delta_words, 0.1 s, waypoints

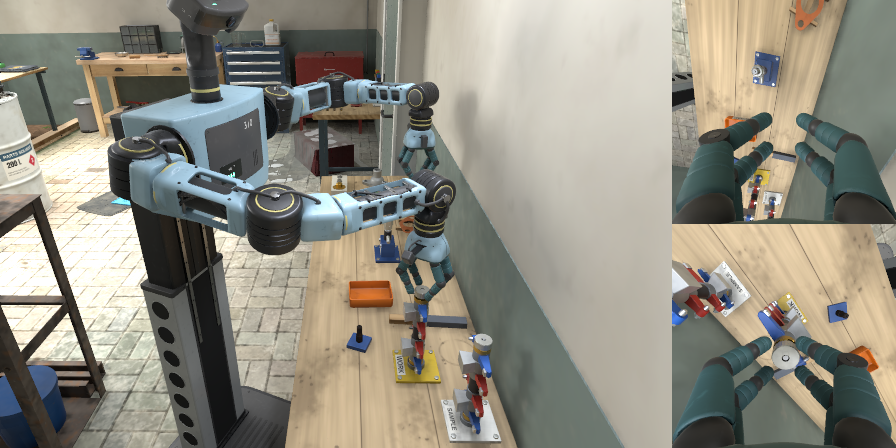R 176 571 799, 0 100 0, -81 0 59, 24, tips 19 -20 131, 19 20 131, -19 20 131, -19 -20 131. L 226 494 1250, 0 100 0, 99 0 15, 24, tips 18 20 131, 19 -20 131, -19 -20 131, -19 21 131. Base. Camera 800, -1 46 89, 100 1 0

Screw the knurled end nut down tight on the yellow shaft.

R away 1 ccw 24 open 1t500500500i500501500m500500500r500500500 L right 1 away 1 tipaway 0 open 1t500501500i500500500m500500501r500500500 B500500500
